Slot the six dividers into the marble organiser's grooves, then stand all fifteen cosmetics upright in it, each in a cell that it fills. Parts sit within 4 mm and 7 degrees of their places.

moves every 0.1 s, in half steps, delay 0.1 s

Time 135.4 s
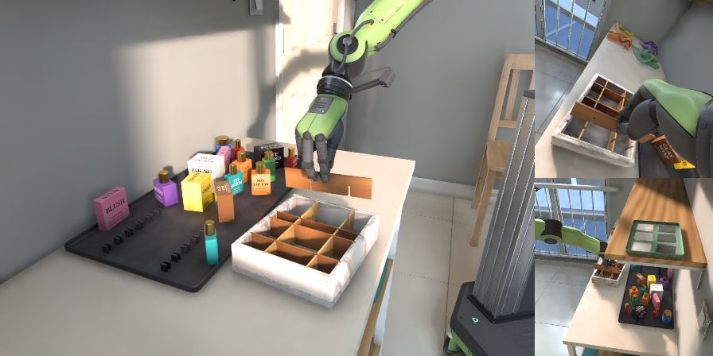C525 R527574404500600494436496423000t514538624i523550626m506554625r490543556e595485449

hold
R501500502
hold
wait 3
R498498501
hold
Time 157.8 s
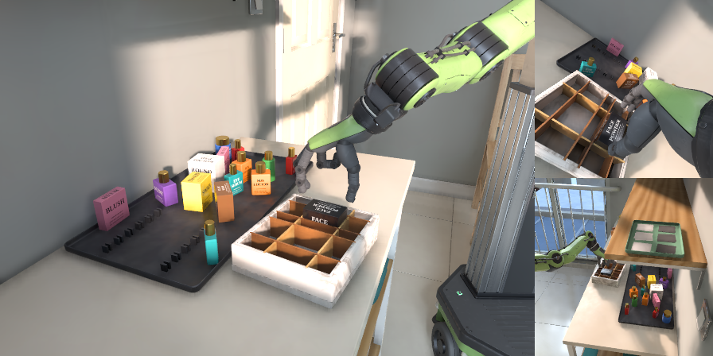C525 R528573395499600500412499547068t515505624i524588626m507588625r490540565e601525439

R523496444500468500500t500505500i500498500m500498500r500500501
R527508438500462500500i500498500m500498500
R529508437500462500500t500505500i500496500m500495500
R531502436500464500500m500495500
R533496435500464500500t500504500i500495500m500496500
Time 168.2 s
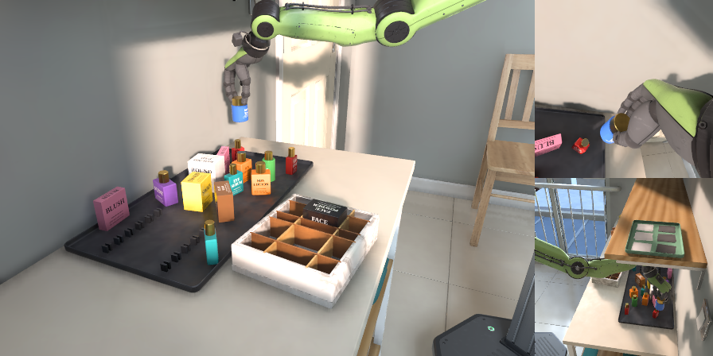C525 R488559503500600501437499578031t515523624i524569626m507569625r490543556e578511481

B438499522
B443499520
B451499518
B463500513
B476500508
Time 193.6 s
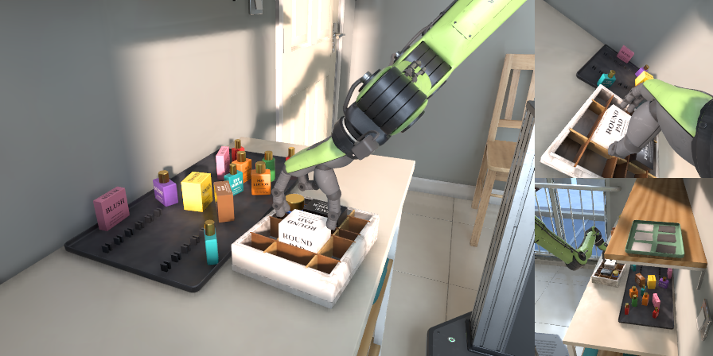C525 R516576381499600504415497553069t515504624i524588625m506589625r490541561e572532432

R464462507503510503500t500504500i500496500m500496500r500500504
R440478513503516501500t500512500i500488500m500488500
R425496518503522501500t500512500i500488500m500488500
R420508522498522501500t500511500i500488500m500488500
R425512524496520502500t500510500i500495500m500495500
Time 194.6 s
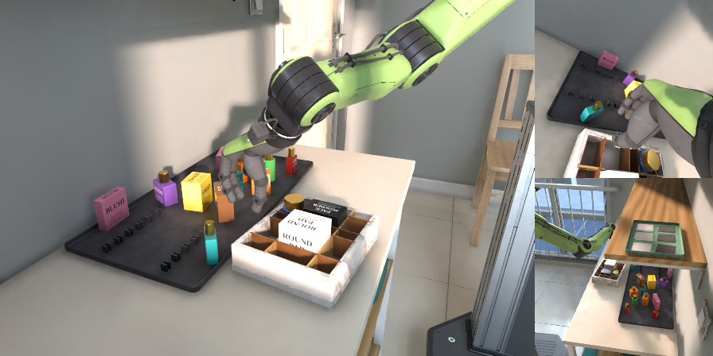C525 R492575388499600505431496572034t515521624i524571625m506571625r490540566e563523421

Rt500501500
Rm500501500r500500501 B499500499
B493500489
B482500472
R501498506 B470501452
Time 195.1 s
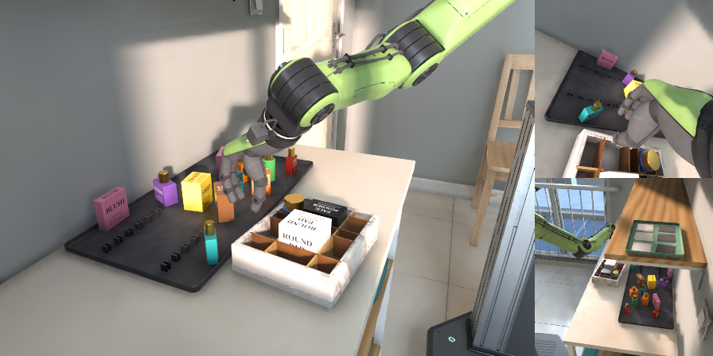C525 R492575392499600505432495573032t515523624i524570625m506570625r490540566e564523427

R500496511 B463502439
B462502437
B466502446
B476501461
B490501481
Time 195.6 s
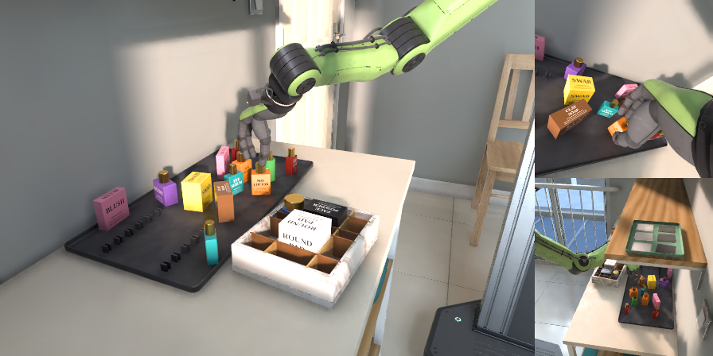C525 R497575445499600505447496585032t515523624i524570625m506570625r490540566e574523463

R499502492
hold
hold
hold
hold
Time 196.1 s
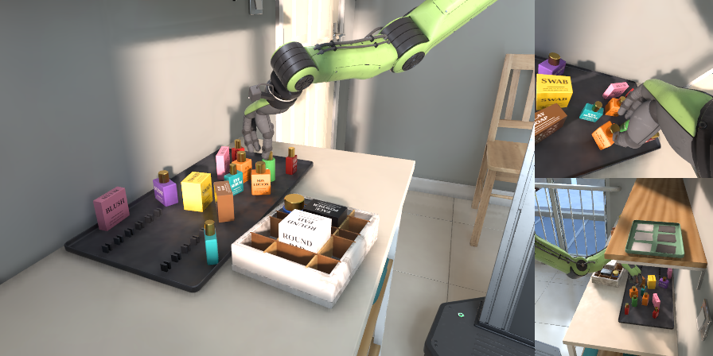C525 R497575448500600505449496586032t515523624i524570625m506570625r490540566e574523464

hold
hold
hold
hold
hold
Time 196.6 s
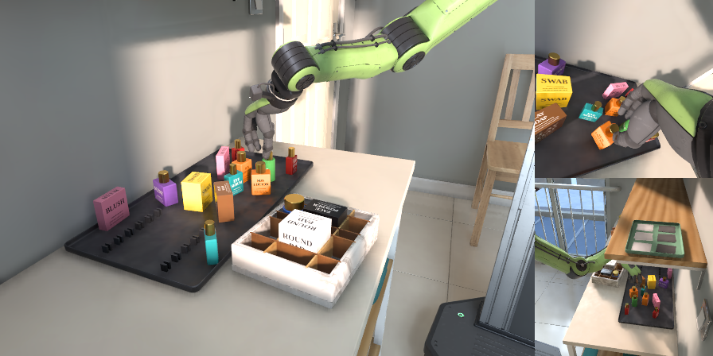C525 R498575448500600505449496586032t515523624i524570625m506570625r490540566e574523464

R503516501498502501500 B500500500
R503534501
R503536501497502499500
R500524500497500499500t500504500i500496500m500496500
R500516500t500505500i500495500
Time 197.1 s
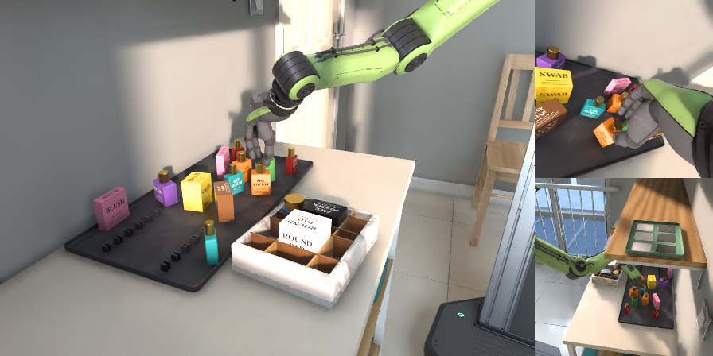C525 R498580448500600503450497587032t515523624i524570625m506570625r490540566e575524463

R500514500498500501500i500495500m500496500
Rt499504500i500495500m500495500
Rt499504500i500495500
Rt500504500i500495500m500495500
Rt500502500i500499500m500495500
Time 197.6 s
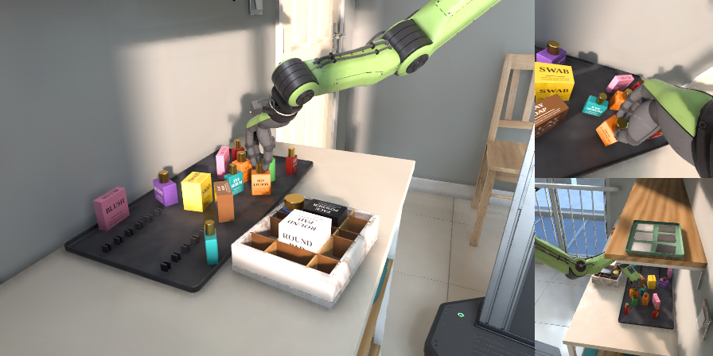C525 R498583448500600502450498586018t515530624i524562626m506563625r490540566e575524462

Rt500499500m500495500
Rt500503499i499497499m500500499
Rt501508498i499495499m500499499r500500498
Rt501509498r500500497
Rt501510498i499495499m500497499r500500497
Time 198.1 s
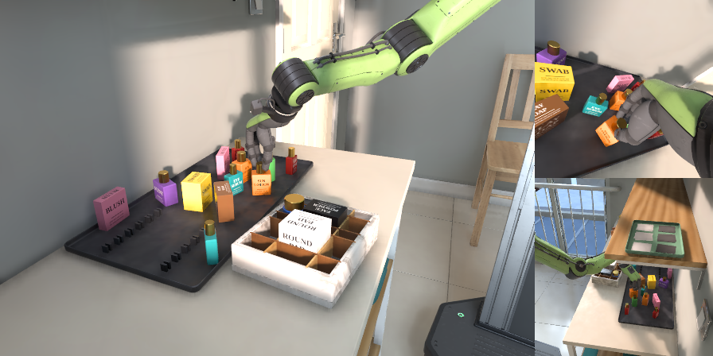C525 R498583448500600502450498586016t515530624i524561626m506561625r490540565e575524462

R502492499r500500497
R502486499502500499500i499494498r500500497
R499476498i499493498m500496499r500500497
R499470498503500501500r500500497
R501458497503500501500t501509497m500496498r500501497
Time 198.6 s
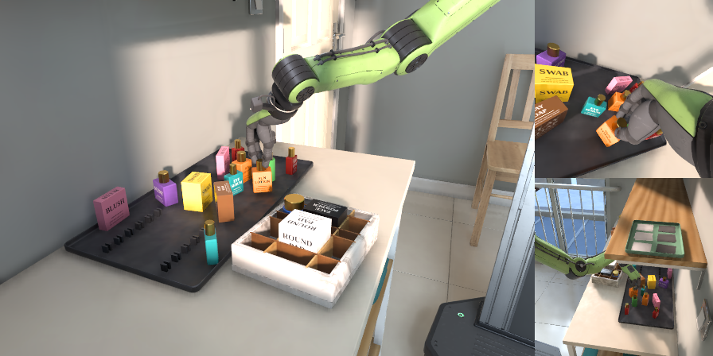C525 R498579448500600503450497586015t515531625i524561626m506561625r490540560e575524463

R501448497504500500500t501511497r500501497
R500444496504500500500t502512497i499493498m500495498
R500444496504500498500r500501498
R501444497504500498500
R500444496r500501499
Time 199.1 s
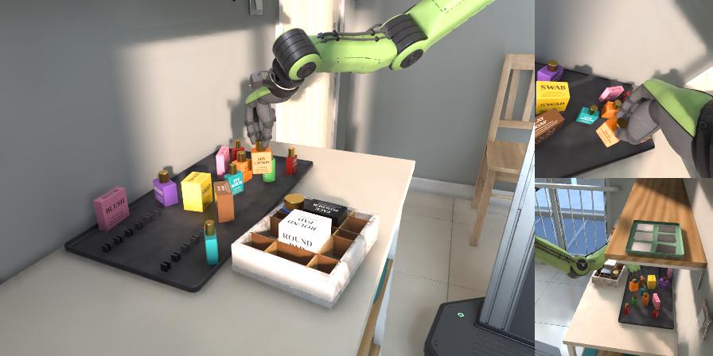C525 R498566447500600507450494586014t515531624i524561626m507560625r490542557e572520465

R505448487502494499500
R509456476502484499500
R515474465502474499500
R523494457502468499500
R526504451500464500500
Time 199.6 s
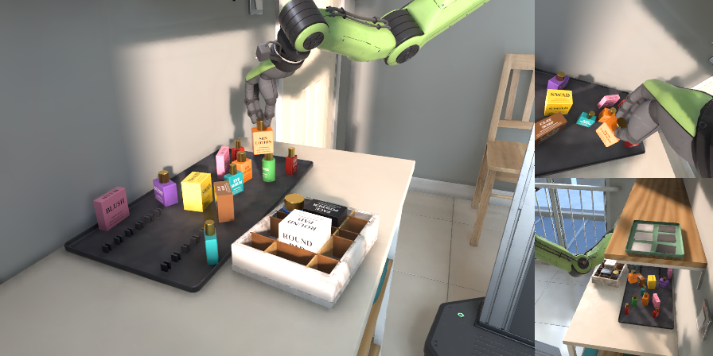C525 R500556441499600509439492579014t515531625i524561626m507560625r490542556e572521466

R528504450500464500500
R530498449500464500500
R533496450500464500500
R535500451500464500500
R539508454500464500500
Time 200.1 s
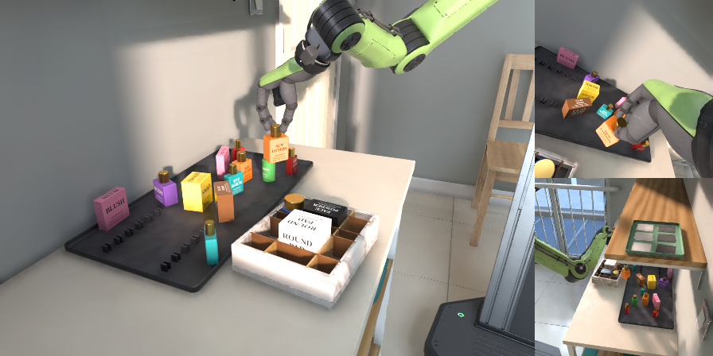C525 R508556429496600508417492555014t515531625i524561626m507560625r490542556e577526468

R536516462499470498500
R529518472499476498500
R517512484
R506506493
hold
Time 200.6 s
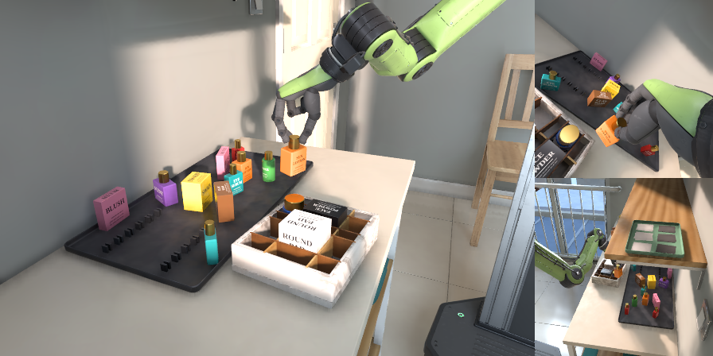C525 R515559422495600508407492536014t515531625i524561626m507560625r490542556e581529470

hold
B500500501
B496500510
B490500526
R504498498500498500500 B483499544
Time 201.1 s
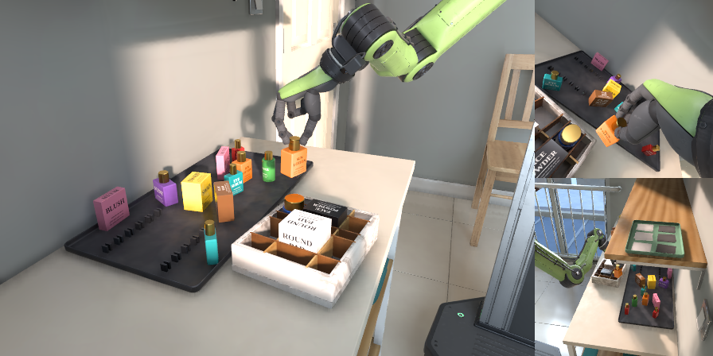C525 R515559420495600507407493535014t515531625i524561626m507560625r490542556e582529468

B478499558
R504496498 B474498566
B474498567
B476499561
B481499549
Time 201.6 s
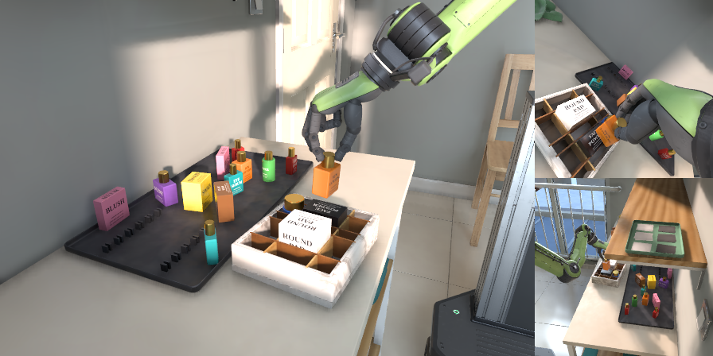C525 R531559394493600506401493513014t515531625i524561626m507560625r490542556e585529456

B487499534
B494500516
R498502501
hold
hold
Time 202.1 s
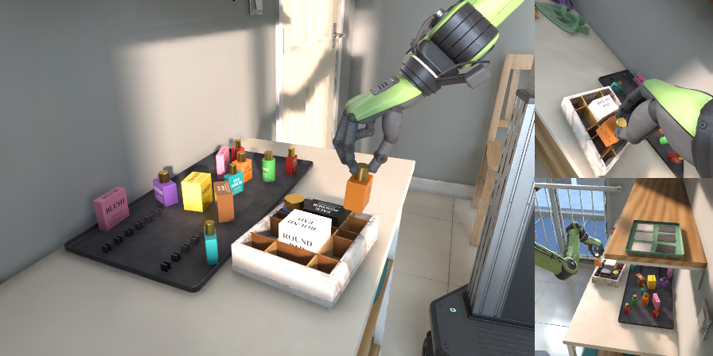C525 R538559386493600506400492505014t515531625i524561626m507560625r490542556e586529453

hold
hold
hold
hold
R506514515496508502500t502512497i498492497m499496498r500501500
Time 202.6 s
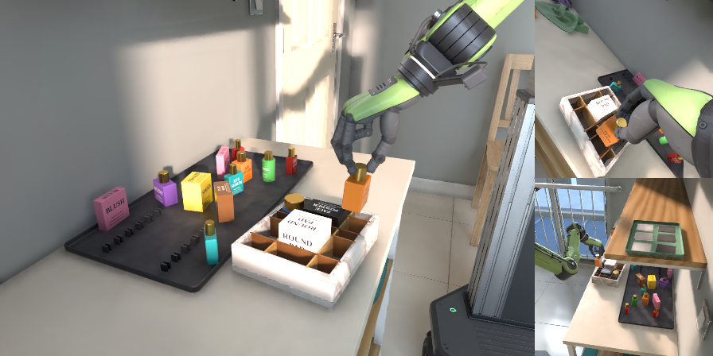C525 R538559386493600506400492506014t515531625i524561626m507560625r490542556e586529453

R514526527494514501500
R512524521494510501500
R504514509
R498520501
R498528501499500498500
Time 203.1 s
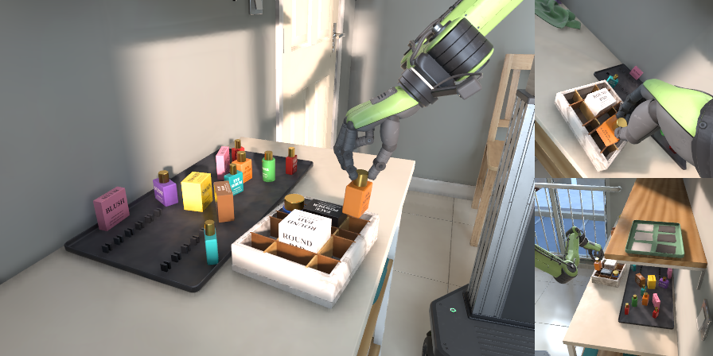C525 R540565390492600502401492512014t515531625i524561626m506560625r490543556e588530457

R500528500498500496500
R501520502
R500510500
R500504500
hold
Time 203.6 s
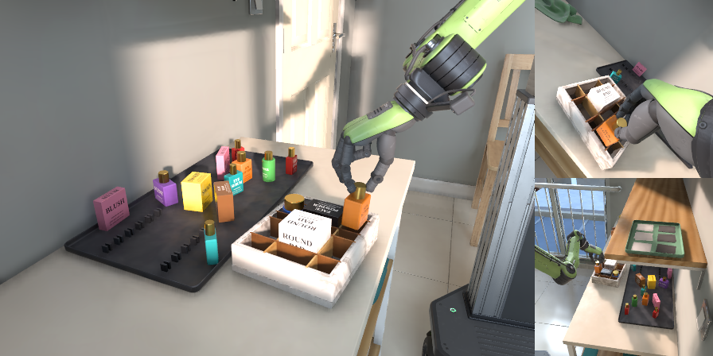C525 R539570390494600501401494512014t515531625i524561626m506560625r490543556e589532458

hold
R502500499500498500500
R501502497502496499500
R501504497
R500506500
R500510500
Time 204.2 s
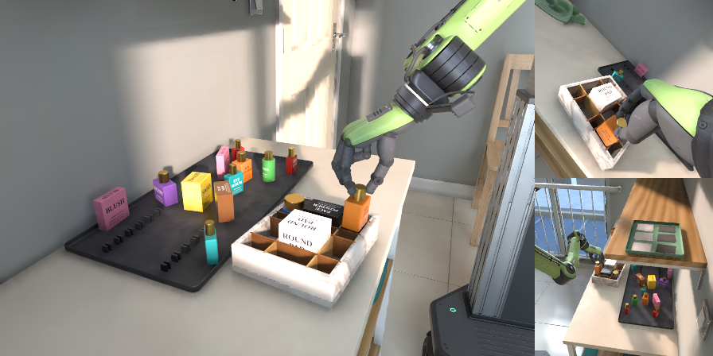C525 R539571390494600502401494510014t515531625i524561626m506560625r490543556e589532458

R500510500
R500506500500500500500
hold
hold
hold
R500510500497500499500
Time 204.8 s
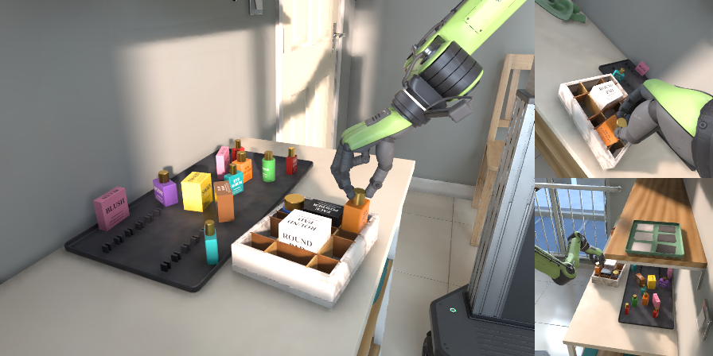C525 R539572390495600502401495510014t515531625i524561626m506560625r490543556e589532458

R501522502
R501528502499500498500
R498526501499500498500
R498522501499500498500
R500518500
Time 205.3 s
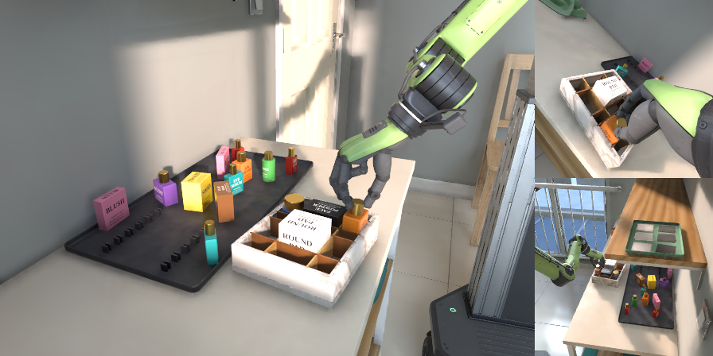C525 R539578390497600501401497510014t515531625i524561626m506560625r490543556e591533458

R500512500
R501508502500500500500
R500504500
hold
hold
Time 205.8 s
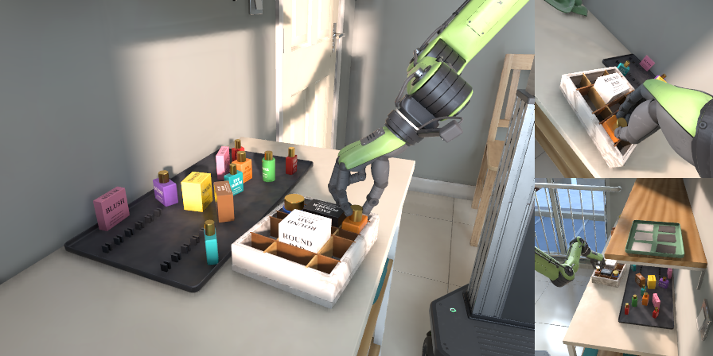C525 R539580390497600500401497510014t515531625i524560626m506560625r490543556e591534458

hold
Rt501506499i499496499m500499500
R502498499t501500500i500499500m500499500
Rt500499500i500502500m500502500
R500496500t500498500i500503500m500503500
R500494500t500498500
R500492500
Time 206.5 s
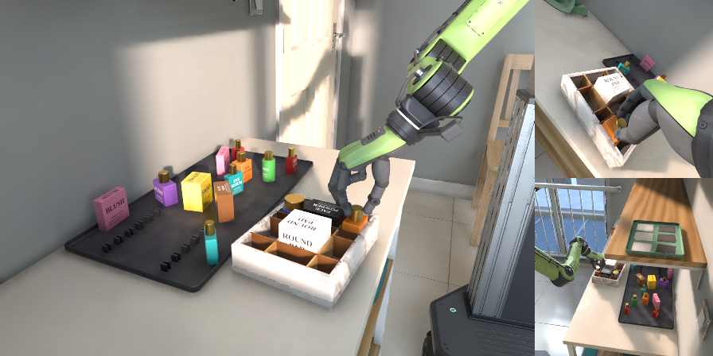C525 R539580390497600500401497510019t515529625i524563626m506563625r490543556e591534458

R500486500501500502500
R500478500
R502468499502502504500t500501500i500501500r500499503
R500462500502502504500r500499505
R491458504502508504500m500501500r500499505
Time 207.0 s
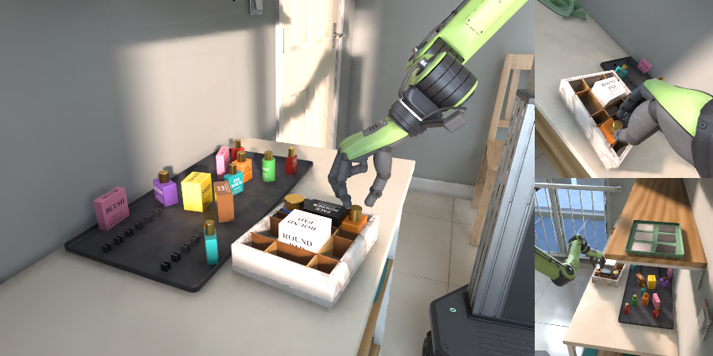C525 R539574390495600501401495511021t515528625i524564626m506563625r490543558e590532458

R483460510503516503500t500498499i500503499m500504500r500499505
R472476517503526501500t500490499i500511499m500512500r500499504
R462494523500532500500t500481500i500519500m500519500r500498504
R461504526500536500500t500476500i500524500m500524500
R462506528499536498500t500479500i500520500m500520500
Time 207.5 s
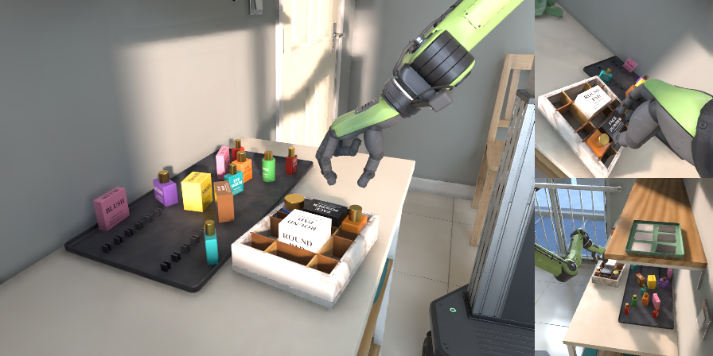C525 R532568394494600503405494530049t515515625i524580626m506579625r490540565e586529454

R465504529500536500500
R466502528500536500500
R471502528500536500500
R476504530500536500500
R481510530500536500500
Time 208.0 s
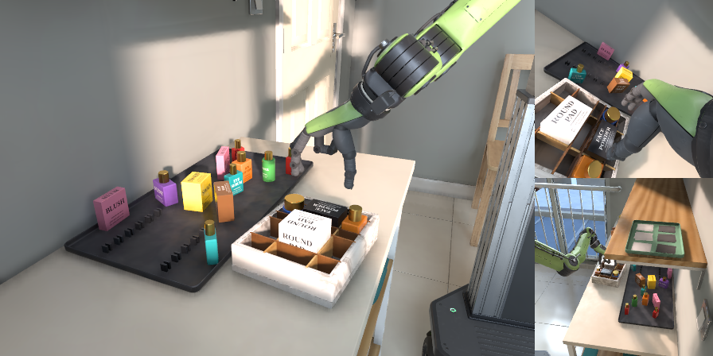C525 R524570401497600504420495560082t515498624i524595625m506595625r490540566e583526448

R485516531500534500500
R492520527500528500500
R498518521500522500500
R501512513500514500500
hold
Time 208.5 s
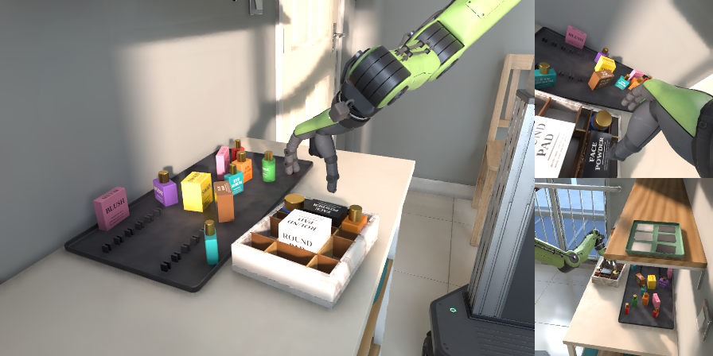C525 R521574408498600505438495578082t515498624i524595625m506595625r490540566e583524445

hold
hold
B503500497
B511500490
B523500479
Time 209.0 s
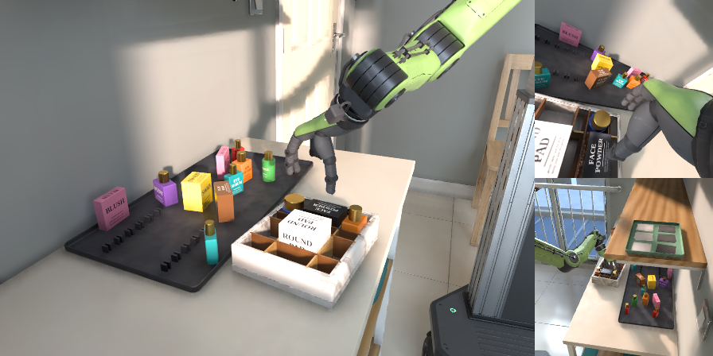C525 R521574408498600505440495579082t515498624i524595625m506595625r490540566e582525444

B536499468
B547498458
R497502497 B555497451
R498502501 B561497446
B566496443
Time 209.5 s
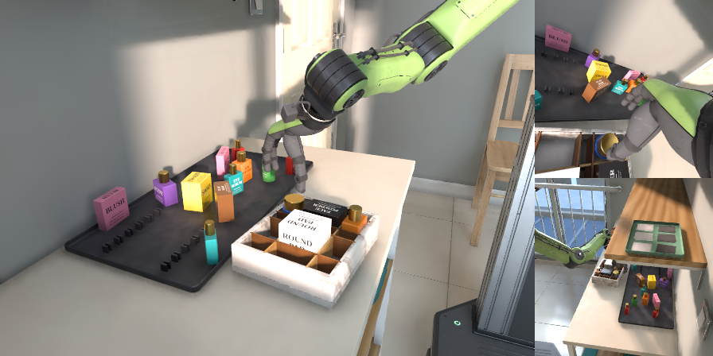C525 R505574412499600506452495588082t515498624i524595625m506595625r490540566e572524438

B567496441
B567496442
R498500501500500500500 B564497446
B558497451
B551497456
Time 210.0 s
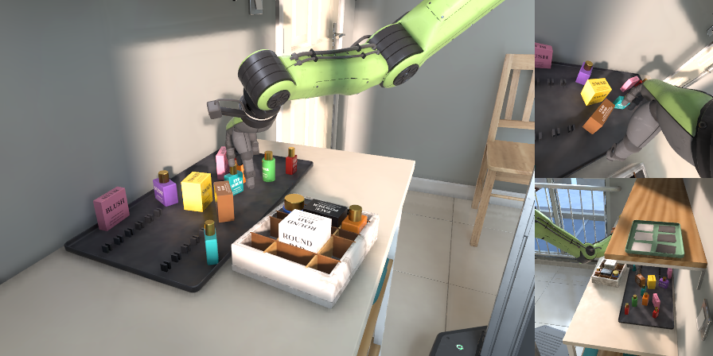C525 R486574419500600506471494596082t515498624i524595625m506595625r490540566e557524432

B541498465
R503498501 B529499477
B517499487
hold
R504496500
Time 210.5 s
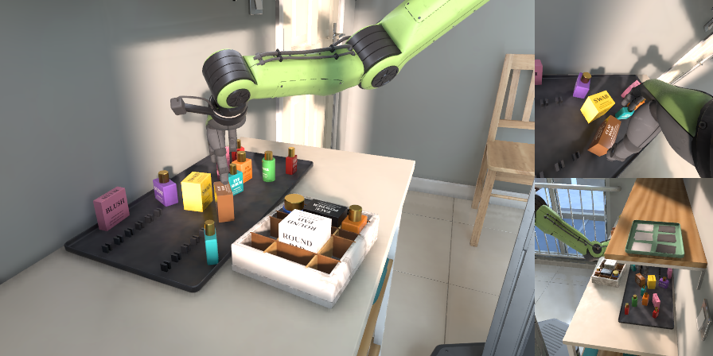C525 R478574423501600506479494598082t515498624i524595625m506595625r490540566e550524430

hold
hold
R499502498
hold
hold
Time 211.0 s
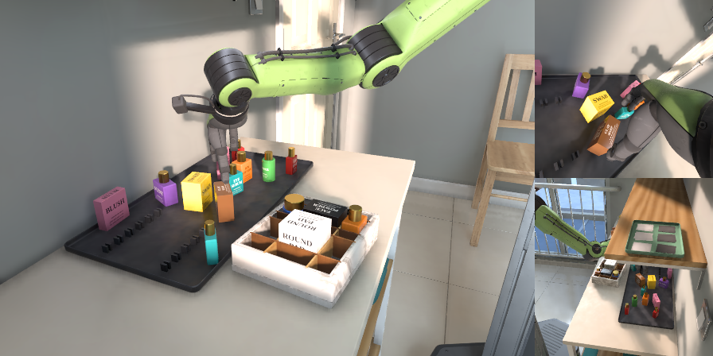C525 R479574423501600506479495598082t515498624i524595625m506595625r490540566e550525430

hold
R501540502496500502500 B500500500
R499574503494500501500
R501568502494502501500
R498534501t500504500i500496500m500496500
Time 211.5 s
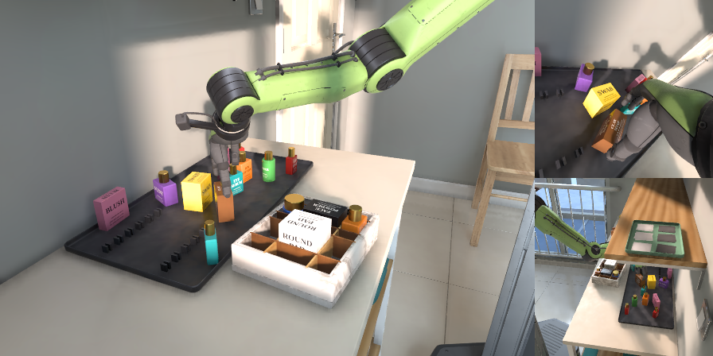C525 R479585423500600502480498598082t515498624i524595625m506595625r490540566e552527428

R500516500498500501500t500505500i500495500m500495500
R500510500i500495500
Rt500504500i500495500m500495500
Rt500504500i500495500m500495500
Rt500504500i500495500m500495500
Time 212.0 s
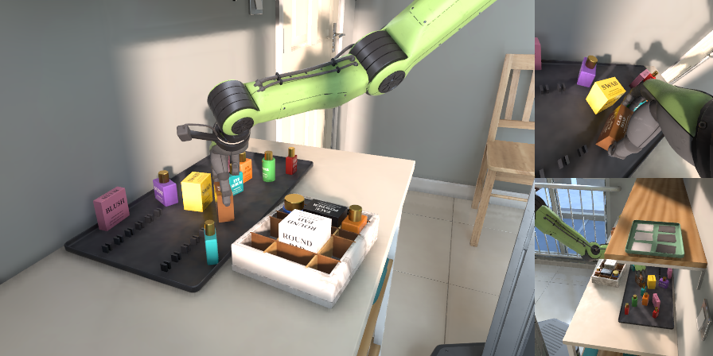C525 R479587424500600501480499598068t515505624i524587625m506588625r490540566e552527427

Rt500504500i500495500m500495500
Rt501500500i500499500m501500500
Rt500505500i500498500m500499499
Rt500510500i499497500m500497499r500501498
Rt500513500i499495500m500495499r500500497
Rr500500497
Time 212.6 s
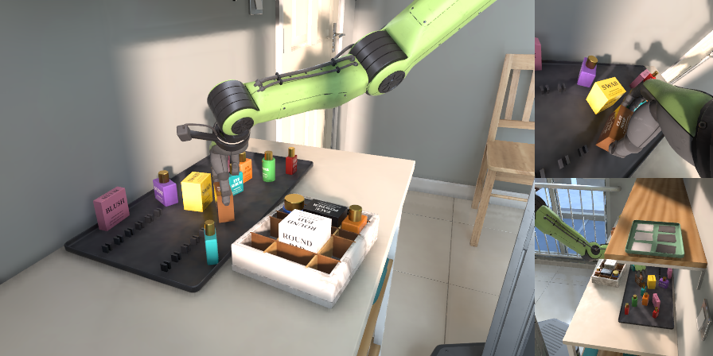C525 R479587424500600501479499598064t515507624i524585625m506586625r490540565e552527427

R502492499t501512500i500493500m500493500r500500497
R502486499r500500497
R500478500502500499500r500500497
R499470498502500499500m500494499r500501497
R500458496504500500500
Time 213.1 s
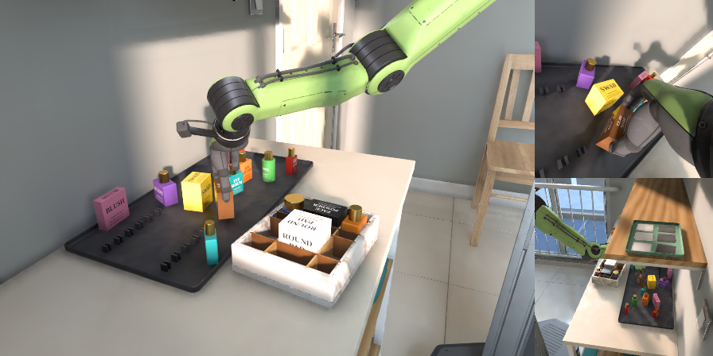C525 R479584424500600502480498598062t515507625i524584625m506585626r490540560e551526428

R501448497504500500500r500501498
R501444497504500500500
R499444498504500498500r500501498
R501446497504500498500
R498446496504500498500
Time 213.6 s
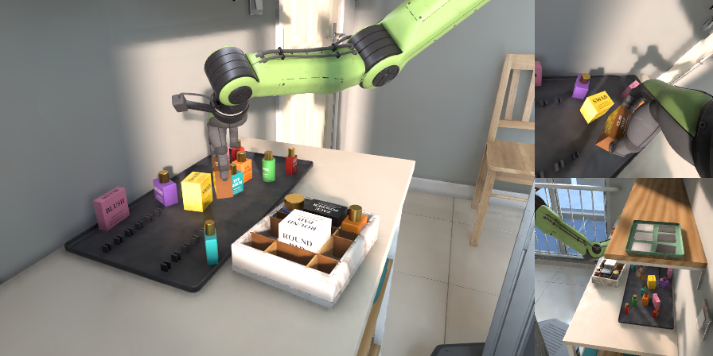C525 R479571423500600506480494598062t515507625i524584625m506585625r490542557e549523430

R494454496502492499500
R492464492501484502500
R502478479501476502500
R513488466500468500500
R524494455499464498500
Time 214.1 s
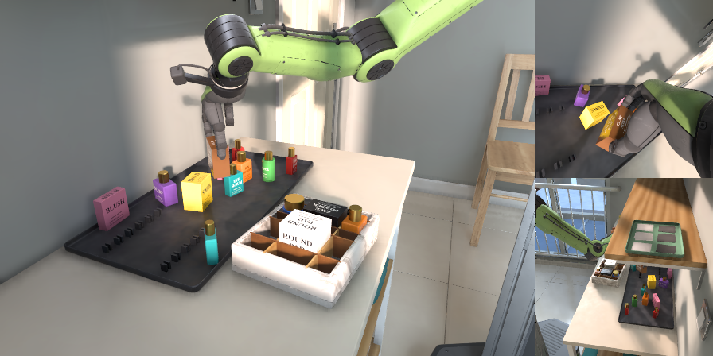C525 R478561420499600508467492594062t515507625i524584625m506585625r490542556e550523433

R530498454499466498500
R531508462499470498500
R528516474501478497500
R518514486499488498500
hold
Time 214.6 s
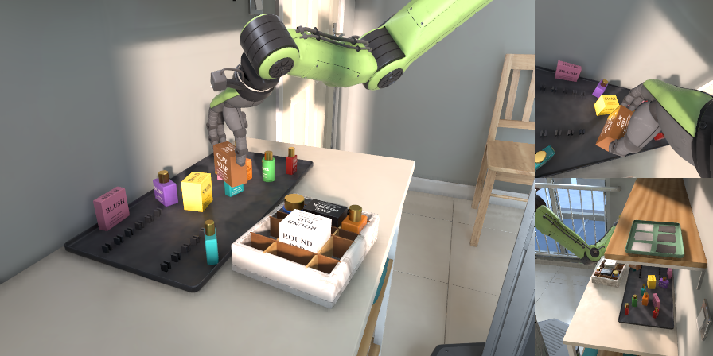C525 R486563411498600508444493582062t515507625i524584625m506585625r490542556e555527436

hold
hold
B499500501
B495500509
B488500523
